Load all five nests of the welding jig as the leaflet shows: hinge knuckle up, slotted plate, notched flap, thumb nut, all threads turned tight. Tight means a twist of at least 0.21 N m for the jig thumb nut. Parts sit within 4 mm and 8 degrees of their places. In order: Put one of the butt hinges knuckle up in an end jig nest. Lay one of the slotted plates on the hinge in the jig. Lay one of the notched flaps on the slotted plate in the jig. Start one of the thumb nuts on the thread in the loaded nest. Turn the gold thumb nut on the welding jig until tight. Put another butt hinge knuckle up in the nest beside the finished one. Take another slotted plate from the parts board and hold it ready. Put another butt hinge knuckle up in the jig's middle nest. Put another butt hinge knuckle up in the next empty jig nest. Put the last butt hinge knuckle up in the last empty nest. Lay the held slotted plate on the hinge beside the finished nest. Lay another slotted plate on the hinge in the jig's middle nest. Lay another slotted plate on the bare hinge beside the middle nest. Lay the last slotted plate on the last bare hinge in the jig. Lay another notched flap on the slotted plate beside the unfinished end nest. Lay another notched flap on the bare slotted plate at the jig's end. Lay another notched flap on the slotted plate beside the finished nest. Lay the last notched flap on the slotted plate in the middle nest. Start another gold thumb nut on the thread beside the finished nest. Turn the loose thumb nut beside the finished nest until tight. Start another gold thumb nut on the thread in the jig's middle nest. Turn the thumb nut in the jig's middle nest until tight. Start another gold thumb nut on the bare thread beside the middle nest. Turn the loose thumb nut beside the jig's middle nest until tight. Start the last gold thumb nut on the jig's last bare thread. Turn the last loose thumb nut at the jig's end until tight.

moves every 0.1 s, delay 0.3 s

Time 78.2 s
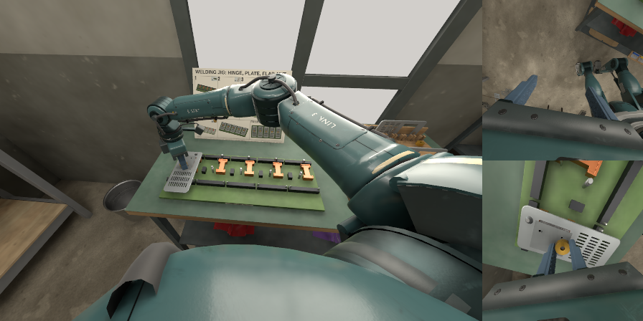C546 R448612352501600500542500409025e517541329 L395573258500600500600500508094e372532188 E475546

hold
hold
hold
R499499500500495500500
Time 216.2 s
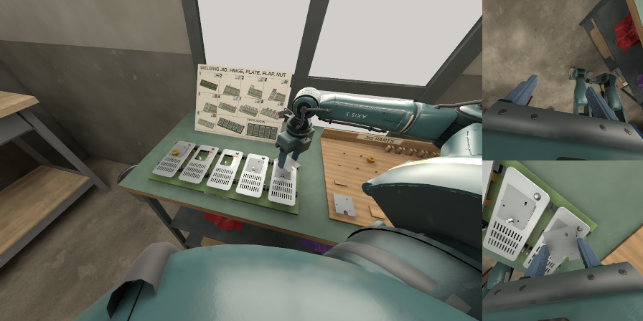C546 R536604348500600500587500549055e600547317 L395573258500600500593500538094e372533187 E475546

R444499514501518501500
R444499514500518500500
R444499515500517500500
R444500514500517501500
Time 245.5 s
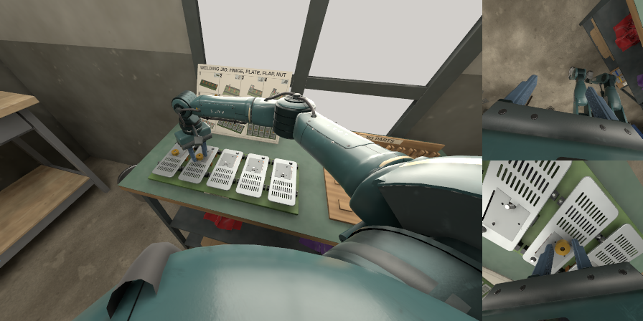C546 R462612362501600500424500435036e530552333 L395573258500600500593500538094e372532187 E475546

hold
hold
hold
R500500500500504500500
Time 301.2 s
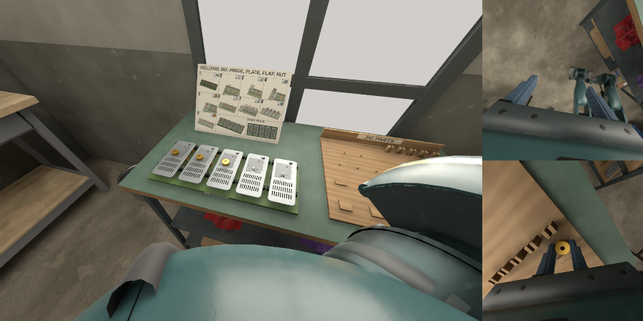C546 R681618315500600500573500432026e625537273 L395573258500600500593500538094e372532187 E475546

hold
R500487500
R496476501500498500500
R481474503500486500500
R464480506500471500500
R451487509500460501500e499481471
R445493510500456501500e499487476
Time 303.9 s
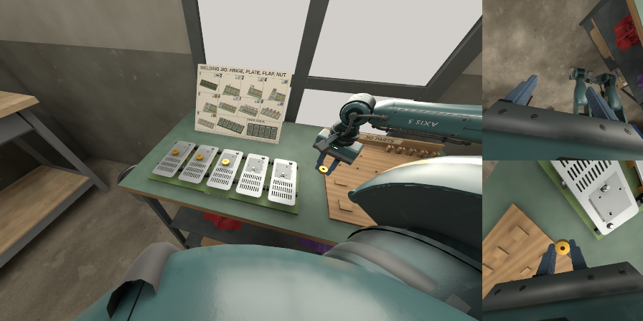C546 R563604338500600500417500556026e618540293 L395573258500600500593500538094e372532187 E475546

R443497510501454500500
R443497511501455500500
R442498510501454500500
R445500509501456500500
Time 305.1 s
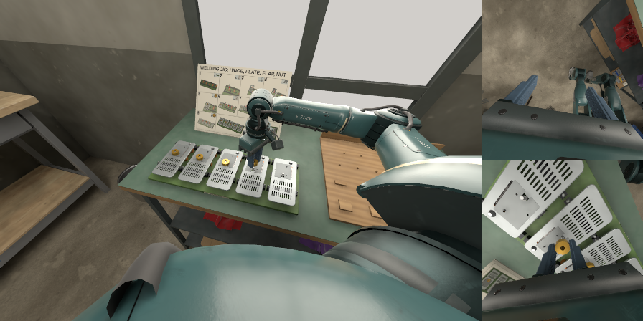C546 R513606347500600500432500427026e584557326 L395573258500600500593500538094e372532187 E475546

R499511499
R500508500
R501506500
R500504500
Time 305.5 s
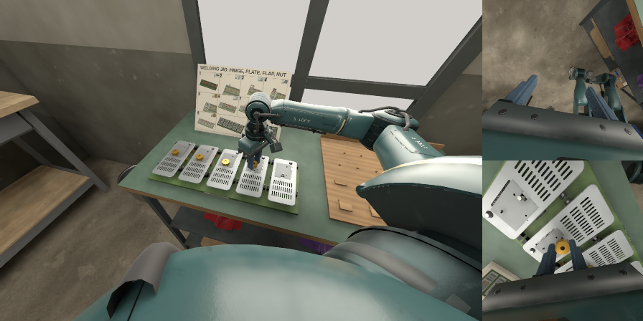C546 R512609347501600500432501427026e583558326 L395573258500600500593500538094e372532187 E475546

R500504500
R500504500
R500503500
R500502500
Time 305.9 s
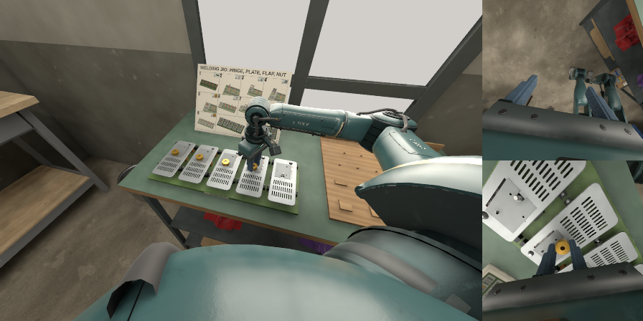C546 R512611347501600500432501427026e583559326 L395573258500600500593500538094e372532187 E475546

hold
hold
R500502500499524500500
R500502500500548500500
R500502500500559500500
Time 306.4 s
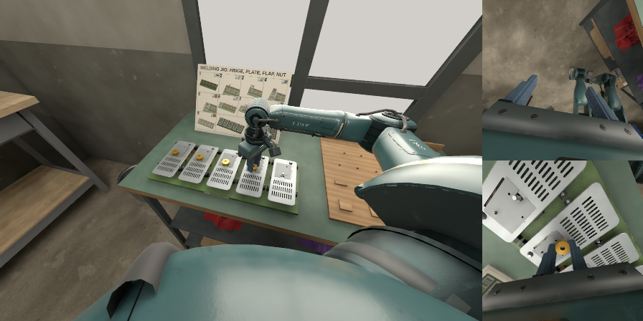C546 R513612347501600500432501427026e583559326 L395573258500600500593500538094e372532188 E475546

R500502500500559501500
R500502500500559501500
R500502500500560500500
R500502500500560500500e501502499
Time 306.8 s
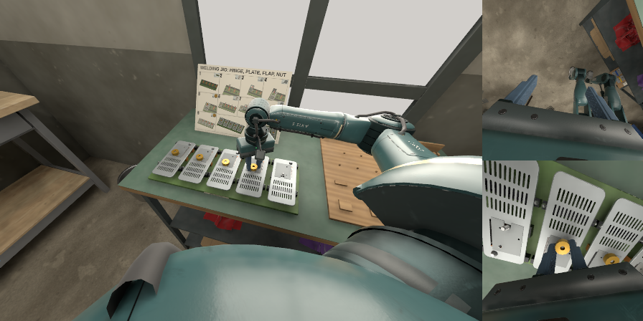C546 R513612347501600500400501492026e583561326 L395573258500600500593500538094e372532187 E475546

R500502500500560501500
R500502500500560501500
R500502500500560500500
R500502500500559500500
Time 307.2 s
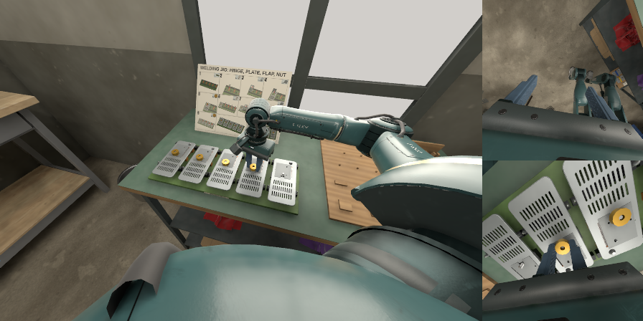C546 R513612347501600500429501570026e583562325 L395573258500600500593500538094e372532188 E475546

R500502500500559500500
R500502500500560500500
R500502500500560500500
R500502500500560500500
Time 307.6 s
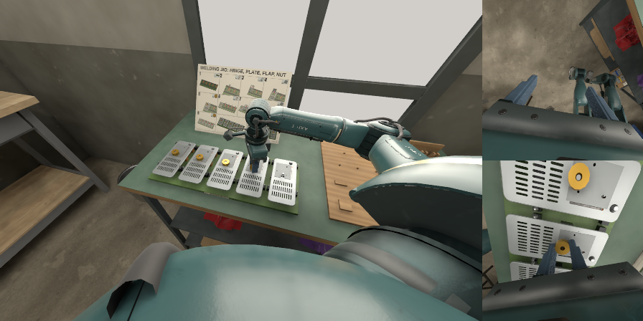C546 R513612347501600500505500600025e583564325 L395573258500600500593500538094e372532188 E475546

R500502500500560500500
R500502500500560500500
R500502500500560500500
R500501500500560500500
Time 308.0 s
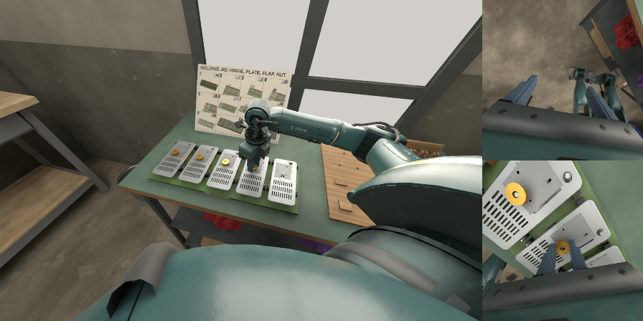C546 R513612347502600500579499562025e582567324 L395573258500600500593500538094e372532187 E475546

R500501500500559500500
R500501500500559500500e499504499
R500501500500559500500
R500501500500559500500
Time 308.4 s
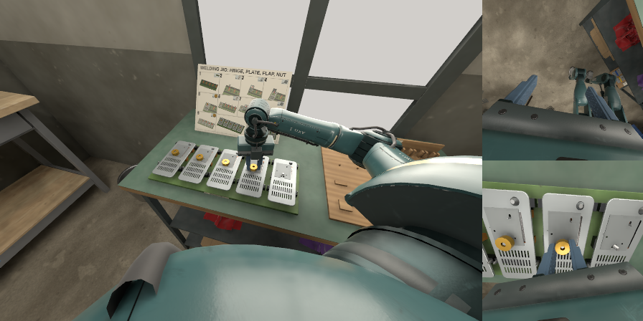C546 R513612347502600500598498481025e581570323 L395573258500600500593500538094e372532187 E475546

R500501500501556500500
R500501500501536500500
R500501500500514500500
hold
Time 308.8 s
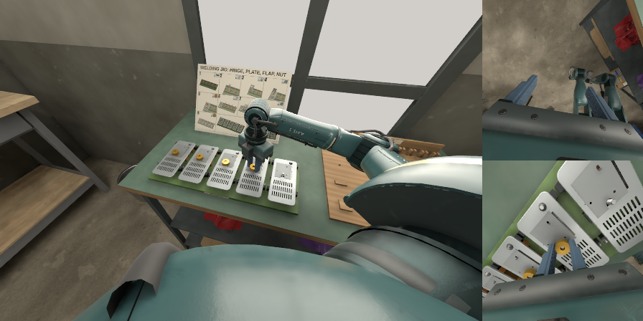C546 R513612347502600500552499415025e580572322 L395573258500600500593500538094e372532187 E475546

hold
R500501500500500500511
hold
hold
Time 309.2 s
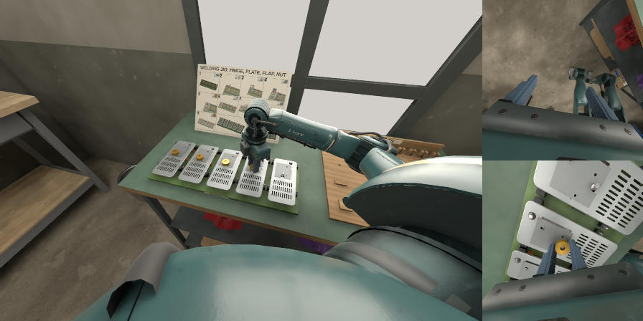C546 R513612347502600500541499409025e580573322 L395573258500600500593500538094e372532187 E475546

hold
R500500500500495500500
R500500500500476500500
R500500500500455500500
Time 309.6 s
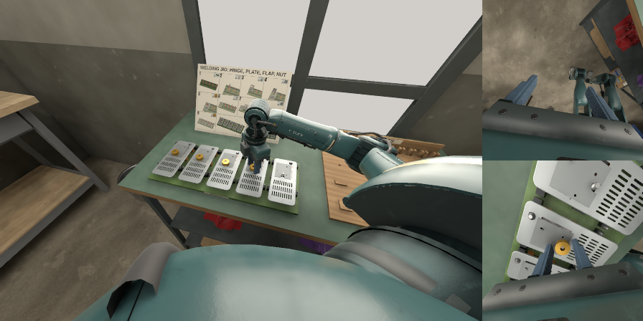C546 R513612347502600500541499409036e580573322 L395573258500600500593500538094e372532187 E475546

R500500500500443500500
R500500500500440500500
R500500500500440500500
R500500500500441500500
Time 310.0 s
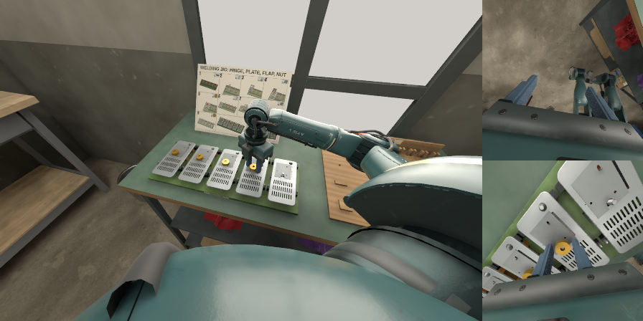C546 R513612347502600500582498443036e581571323 L395573258500600500593500538094e372532187 E475546

R500500500500441500500
R500500500500441500500
R500500500500440500500
R500500500500440500500
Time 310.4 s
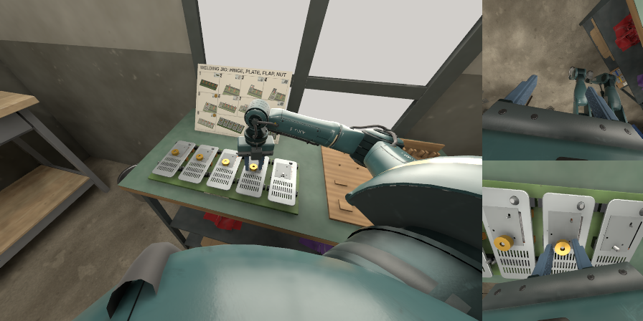C546 R513612347502600500597498525036e582568324 L395573258500600500593500538094e372532187 E475546

R500500500500441500500
R500500500500441500500
R500500500500441500500
R500500500500441500500
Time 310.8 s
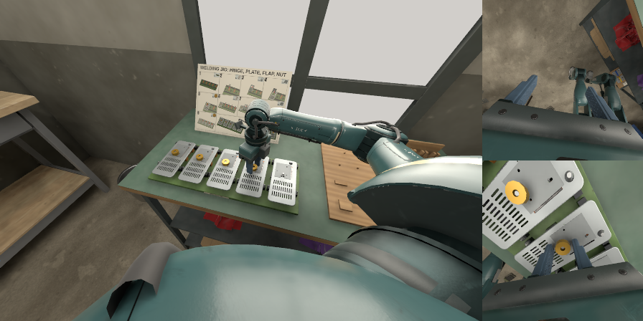C546 R513612347501600500545499590036e582565324 L395573258500600500593500538094e372532187 E475546

R500500500500441499500
R500500500500440499500
R500500500499440500500
R500500501499441500500
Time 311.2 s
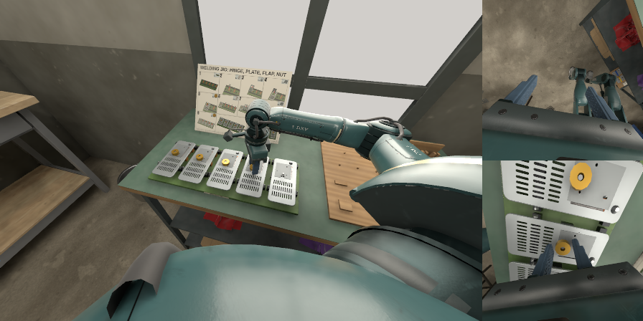C546 R513612347501600501462500592036e583563325 L395573258500600500593500538094e372532187 E475546

R500500500500441500500
R500500500500441500500
R500500500500440500500
R500500500500444499500
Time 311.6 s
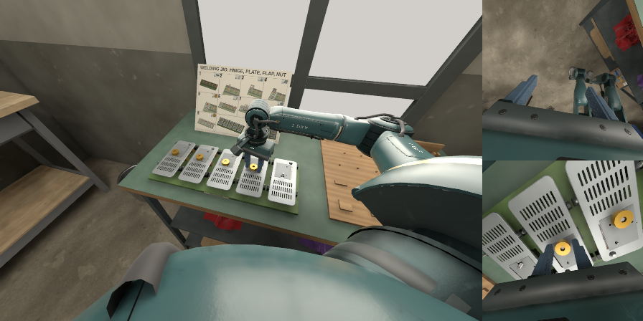C546 R512612347501600500405501532036e583561325 L395573258500600500593500538094e372532187 E475546

R500500500500464500500
R500500500500486500500
hold
hold
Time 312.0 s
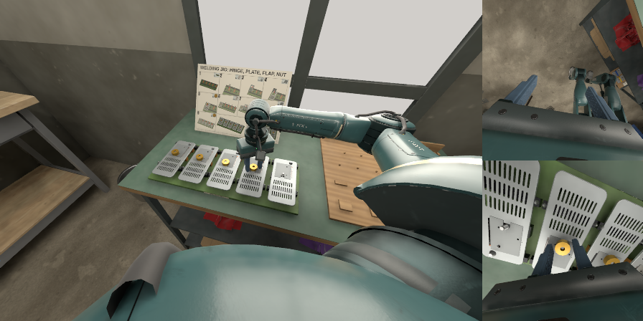C546 R512612347501600500408501460036e583560326 L395573258500600500593500538094e372532187 E475546

R500500500500501500477
hold
hold
hold
hold
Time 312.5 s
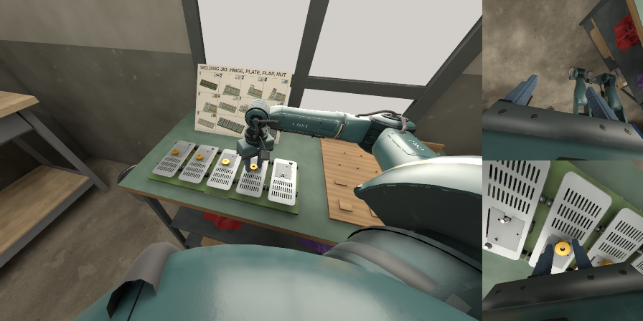C546 R513612347501600500409501459028e583560326 L395573258500600500593500538094e372532187 E475546

hold
R500500500500504500500
R500500500500523500500
R500500500500545500500
R500500500500557500500
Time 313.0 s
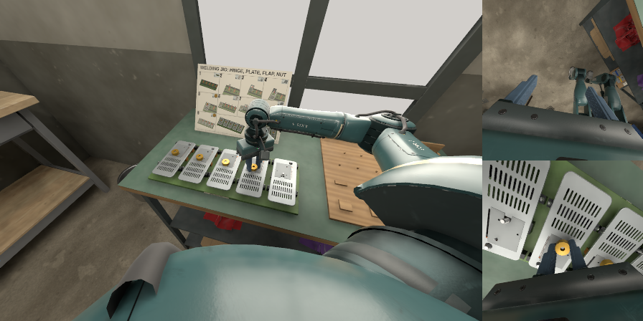C546 R513612347501600500409501459025e583560326 L395573258500600500593500538094e372532187 E475546

R500500500500559500500
R500500500500559500500
R500500500500560500500
R500500500501560500500
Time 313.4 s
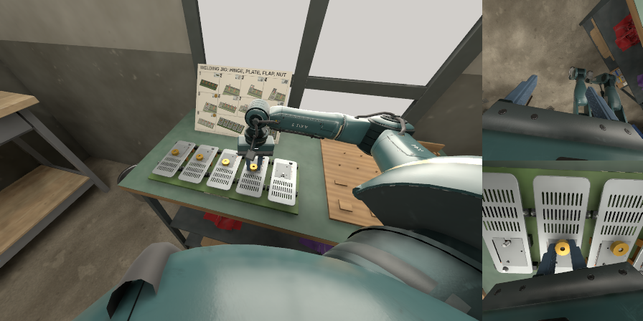C546 R513612347501600500402502522025e583561325 L395573258500600500593500538094e372532187 E475546

R500500500501559500500
R500500500500559500500
R500500500500560500500
R500500500501560500500e500502499
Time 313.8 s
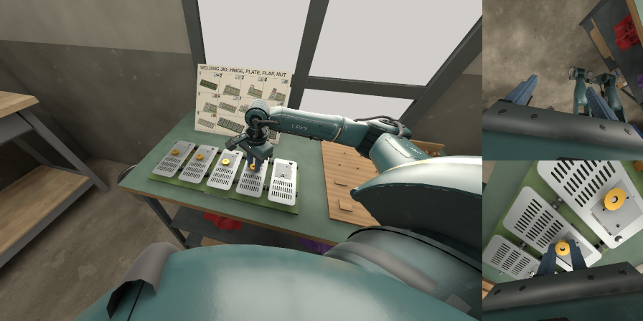C546 R513612347502600500453501588025e582564325 L395573258500600500593500538094e372532187 E475546

R500500500501559500500
R500500500500559500500
R500500500500560500500
R500500500501560500500
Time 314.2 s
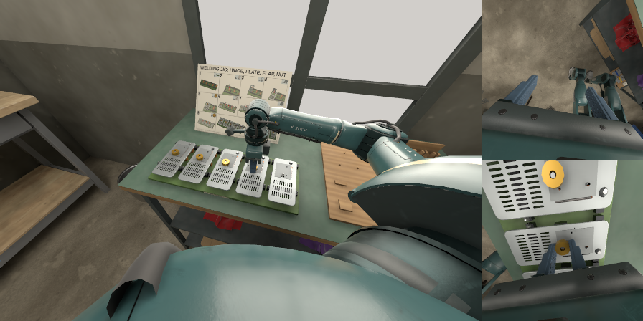C546 R513613347502600500536500593025e582565324 L395573258500600500593500538094e372532187 E475546

R500500500501559500500
R500500500500559500500
R500500500500560500500
R500500500500560500500
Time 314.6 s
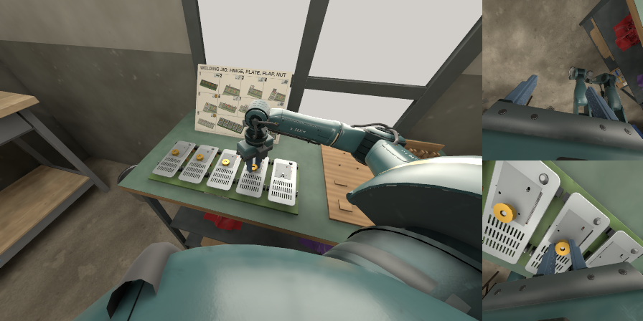C546 R513613347502600500594499534025e582568323 L395573258500600500593500538094e372532187 E475546

R500500500500559500500
R500500500500559500500
R500500500500556500500
R500500500500536500500
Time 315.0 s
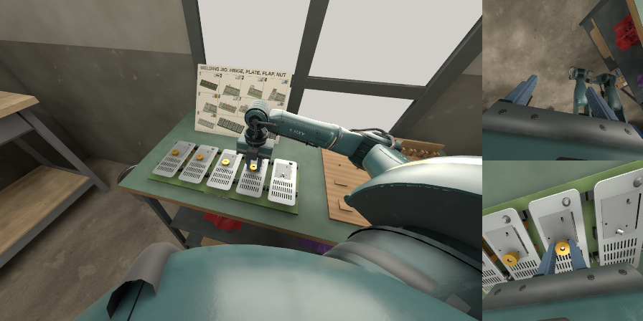C546 R513613347502600500587498452025e581572322 L395573258500600500593500538094e372532187 E475546

hold
R500500500500502500500
hold
R500500500500500500511
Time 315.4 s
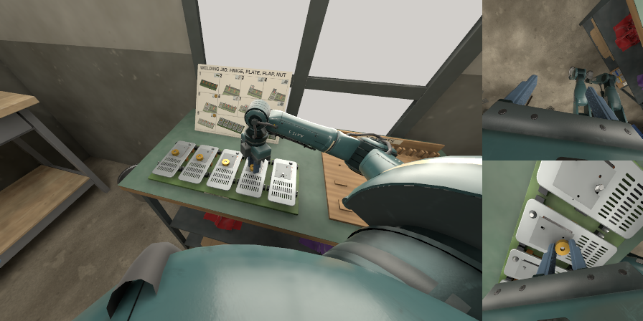C546 R513613347502600500542499409025e580574322 L395573258500600500593500538094e372533187 E475546

hold
hold
hold
R500500500501496500500
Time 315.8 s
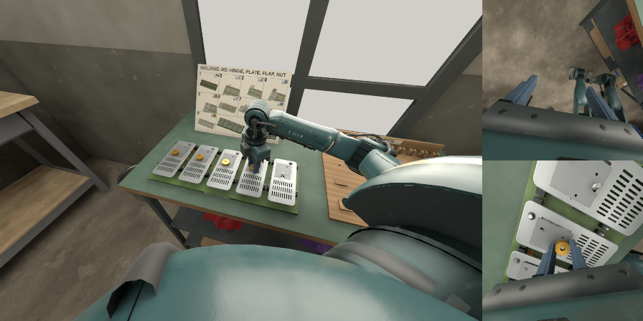C546 R513613347502600500541499409036e580574322 L395573258500600500593500538094e372533187 E475546

R500500500500476500500
R500499500500455500500
R500500500500444500500
R500500500500441500500
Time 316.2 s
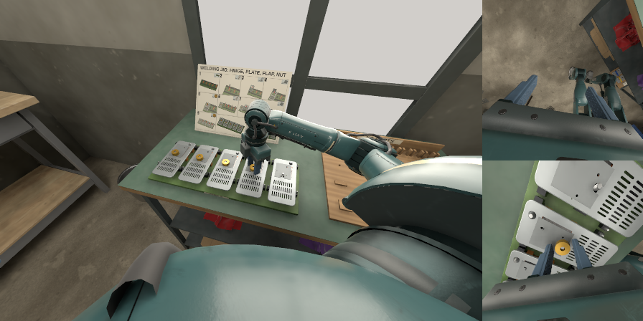C546 R513613347502600500553499415036e580573322 L395573258500600500593500538094e372532187 E475546

R500500500500440500500
R500500501500440500500
R500500500500441500500
R500500500500441500500
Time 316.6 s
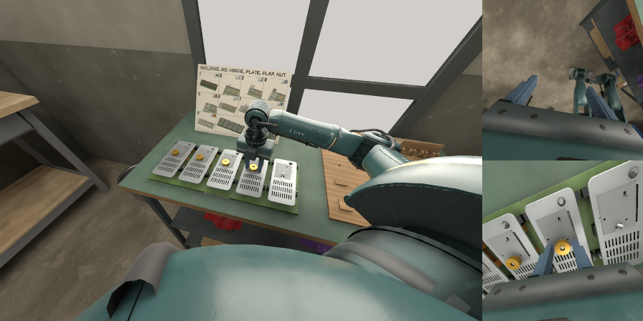C546 R513613347501600500598499482036e581570323 L395573258500600500593500538094e372533187 E475546

R500500500500440500500
R500500500500440500500
R500500500500441500500
R500500499500441500500
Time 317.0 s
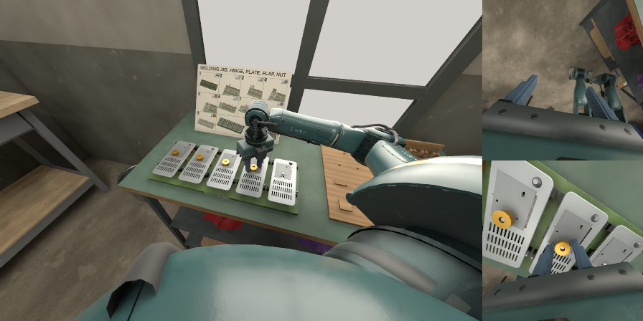C546 R513613347501600500578499563036e582567324 L395573258500600500593500538094e372532187 E475546

R500500500500441500500
R500500500500441500500
R500500500500440500500
R500499500500440500500
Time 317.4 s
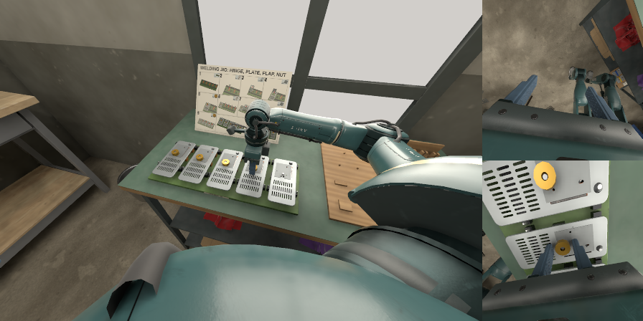C546 R513613347501600500504500600036e583565324 L395573258500600500593500538094e372533187 E475546

R500500500500441499500
R500500500500441499500
R499500500500441500500
R500500500500441500500
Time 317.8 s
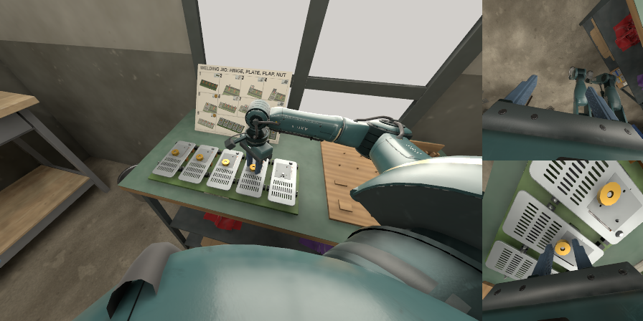C546 R513613347501600500427501568036e583562325 L395573258500600500593500538094e372533187 E475546

R500500500500440500500
R500500500500444500500
R500500500500464500500
hold
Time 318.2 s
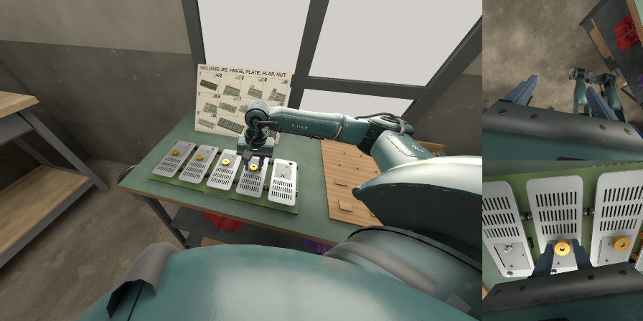C546 R512613347501600500401501489036e583561326 L395573258500600500593500538094e372533187 E475546

hold
hold
R500500500500500500477
hold
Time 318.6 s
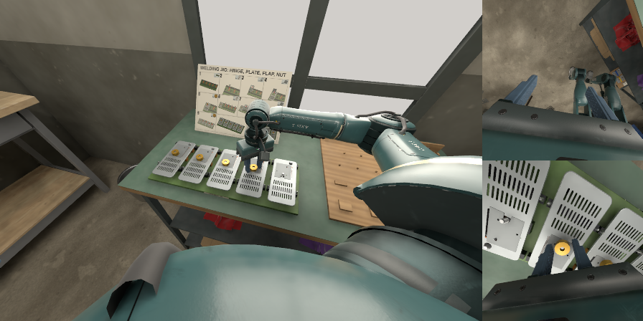C546 R512613347501600500409501459036e583560326 L395573258500600500593500538094e372533187 E475546

hold
hold
hold
hold
R500500500500513500500
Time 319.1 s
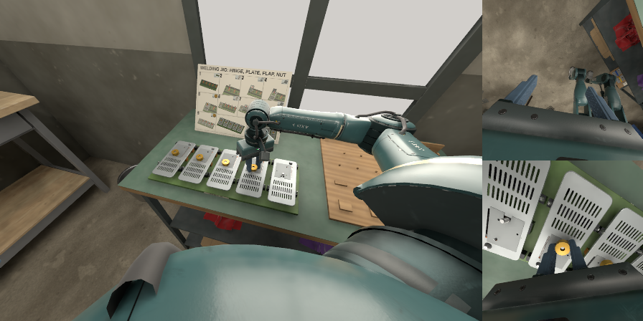C546 R513613347501600500409501458025e583560326 L395573258500600500593500538094e372533187 E475546

R500500500500536500500
R500500500500553500500
R500500500500558500500
R500500500500559500500
R500500500500560500500
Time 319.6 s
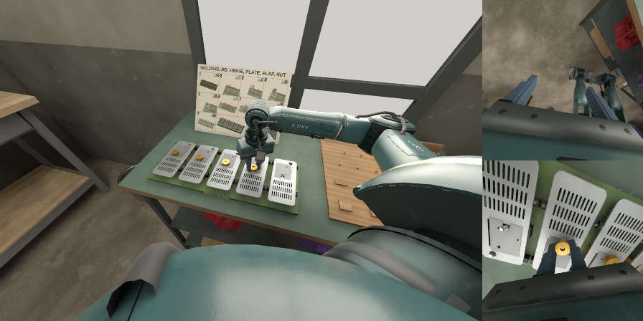C546 R513613347501600500400501490025e583561325 L395573258500600500593500538094e372532187 E475546

R500500500500560501500
R500500500500559501500e499501500
R500500500500559500500
R500500500500560500500
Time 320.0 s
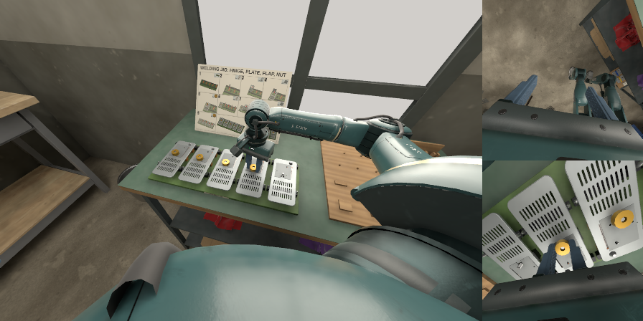C546 R513613347502600500427501569025e583563325 L395573258500600500593500538094e372533187 E475546

R500500500500560500500
R500500500500559500500
R500500500501559500500
R500500500501560500500
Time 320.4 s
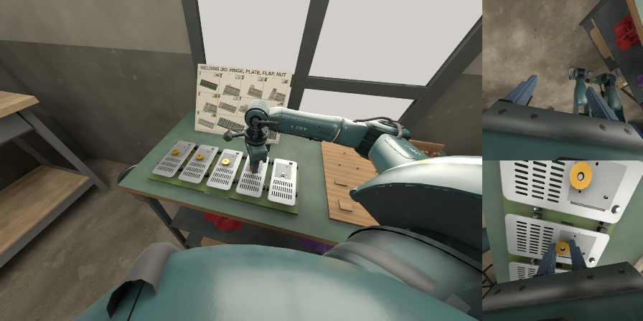C546 R513613347502600500504500600025e582564325 L395573258500600500593500538094e372532187 E475546

R500500500501560500500
R500500500500559500500
R500500500500559500500
R500500500500560500500
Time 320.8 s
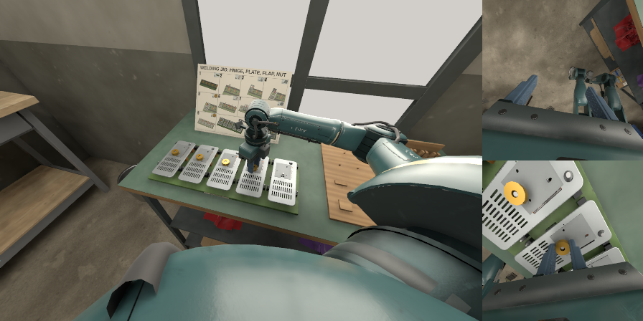C546 R513613347502600500578499562025e582567324 L395573258500600500593500538094e372532187 E475546

R500500500500560500500
R500500500501559500500
R500500500501559500500
R500500500500559500500
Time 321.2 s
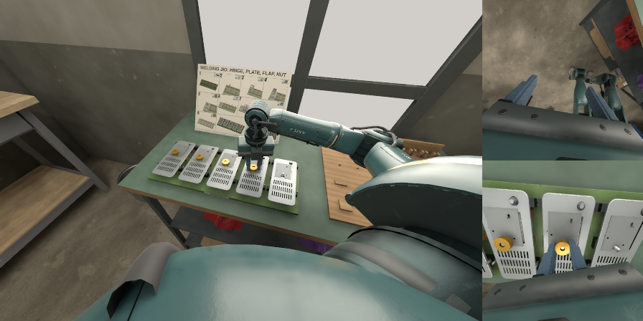C546 R513613347502600500598498481025e581570323 L395573258500600500593500538094e372532187 E475546

R500500500500547501500
R500500500500524500500
R500500500500507500500
hold
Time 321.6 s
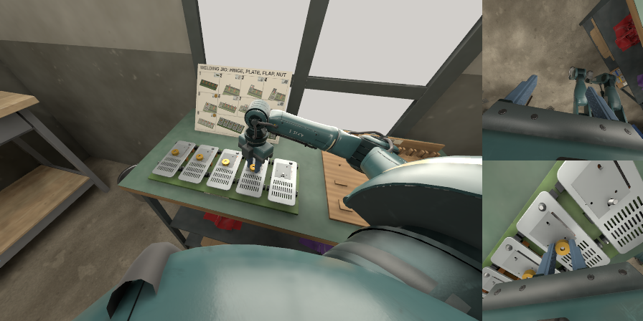C546 R513613347502600500552499415025e580573322 L395573258500600500593500538094e372532187 E475546

hold
R500500500500500500511
hold
hold
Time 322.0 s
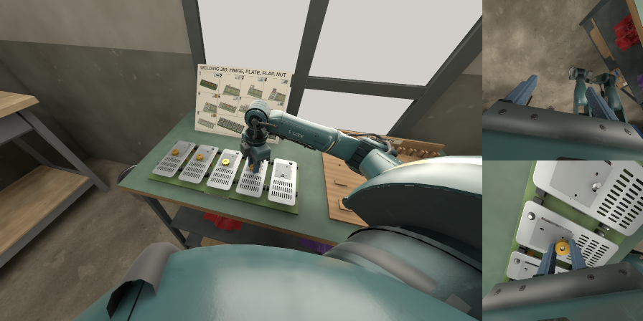C546 R513613347502600500541499409025e580574322 L395573258500600500593500538094e372532187 E475546

hold
R500500500500487500500
R500500500500464500500
R500500500500447500500
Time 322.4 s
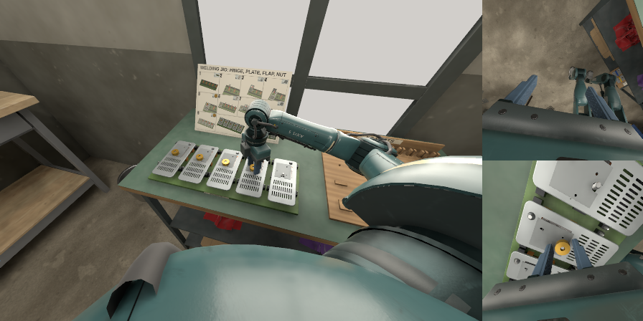C546 R513613347502600500541499409036e580574322 L395573258500600500593500538094e372532187 E475546

R500500500500441500500
R500500500500441500500
R500500500500441500500
R500500500500441500500
